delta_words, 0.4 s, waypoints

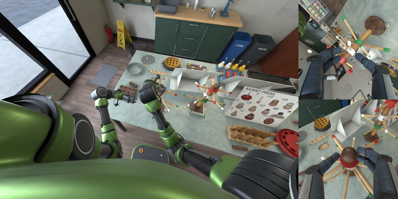R 76 550 423, 58 66 49, 65 -1 -76, 42, tips 0 -30 146, 12 29 146, -12 29 147. L -111 639 374, 93 35 -8, -17 63 75, 34, tips 0 26 145, 12 -25 147, -12 -25 147. Base. Camera 898, 0 87 50, 100 0 0

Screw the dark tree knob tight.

R right 4 near 2 ccw 47 tipleft 1 close 1t500500500i500500500m500500500 L right 1 tipaway 0 open 1t500500500i500500500m500500500 B500500500
